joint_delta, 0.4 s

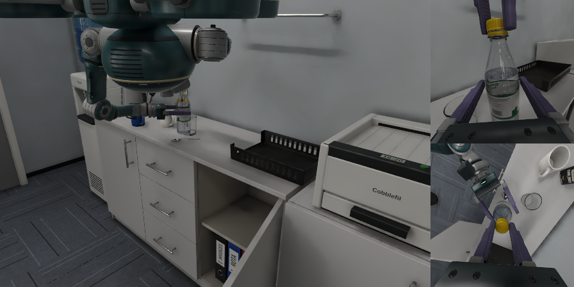R joints 83 -6 -73 67 76 -104 166, 350 47 1073, -1 0 -100, 100 -9 -1, 31. L joints -2 15 -10 84 108 -52 79, 358 35 964, 49 -87 -7, -87 -49 0, 80. Torso joints 658. Camera -889 -497 1357, 88 28 -38, 30 -95 0

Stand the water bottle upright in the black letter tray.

R502499501499501499499494 L483515513517510492503500
